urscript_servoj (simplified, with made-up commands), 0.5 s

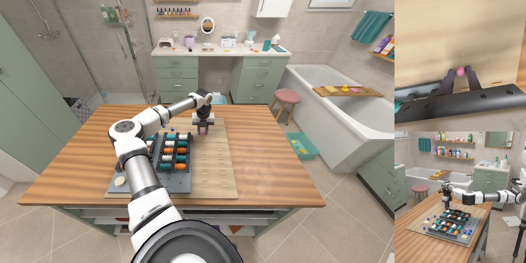R joints -29 91 94 84 89 85 134, 808 -132 25, 0 0 -100, -16 -99 0, 29. Torso joints 643. Base. Camera 251 -13 588, 71 -11 -70, -16 -99 0
servoj([-0.5013, 1.5818, 1.6487, 1.4587, 1.5486, 1.4908, 2.3426])
rq_move(188)
set_torso([0.643])
set_base([0.000, 0.000, 0.0000])

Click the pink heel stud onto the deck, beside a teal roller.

servoj([-0.5064, 1.5953, 1.6381, 1.4659, 1.5370, 1.5025, 2.3414])
rq_move(255)
